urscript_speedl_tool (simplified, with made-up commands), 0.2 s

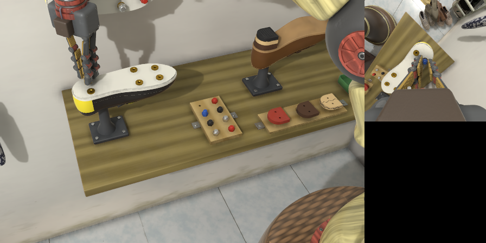R -221 590 721, -1 100 0, -91 -1 42, 15. Camera 787, 1 72 69, 100 -1 0

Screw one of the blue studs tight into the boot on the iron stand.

speedl(in_tool([-0.002, 0.003, 0.001, -0.01, -0.01, 0.74]), a=5)
rq_move(232)
